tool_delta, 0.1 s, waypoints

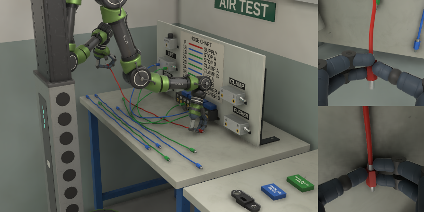R 184 924 2105, 15 98 10, 61 -17 77, 8, tips 0 -13 128, 12 11 130, -12 13 130. L -288 737 2586, 29 88 38, -89 39 -23, 1, tips 0 10 128, 12 -4 129, -12 -11 131. Base. Camera 1776, 0 35 94, 100 1 0

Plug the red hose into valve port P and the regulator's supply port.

R500500497498499500492t500502499i500498499m500497499 L500500500500500499499t500489493i500503500m500516487 B501500500
